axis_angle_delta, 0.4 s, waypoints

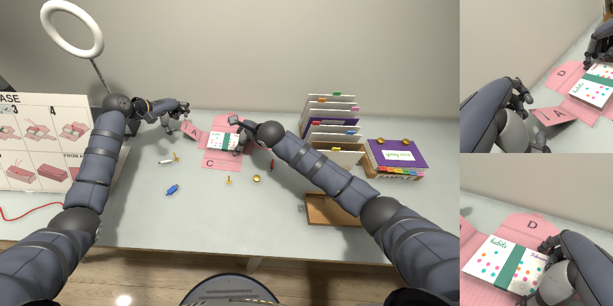R 609 -42 815, 6 42 -91, 99 -16 -1, 60, tips 15 -4 125, 15 98 126, 6 43 74, -10 40 66, -21 39 60. L 650 152 867, 6 -31 -95, -79 57 -23, 30, tips 16 -16 107, 16 -78 107, 6 -44 74, -10 -40 66, -21 -39 59. Base. Camera 122 -2 1408, 59 -2 -81, -3 -100 0

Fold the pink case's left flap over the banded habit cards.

right position: 0.0 0.1 -0.5; rotation: -0.91 -0.11 -0.39 0.5; gripper: 3.8; thumb: 0.0 1.1 0.2; index: 0.1 -1.2 0.2; middle: 0.0 0.0 -0.3; ring: 0.0 0.0 -0.3; little: 0.1 0.0 -0.3
left position: 0.1 1.8 -3.1; rotation: -0.38 0.11 0.92 16.5; gripper: 3.0; thumb: 0.0 0.0 0.0; index: 0.0 0.0 0.0; middle: 0.0 0.0 0.0; ring: 0.0 -0.1 0.0; little: 0.0 0.0 0.0
base: 0.0 0.0 0.0
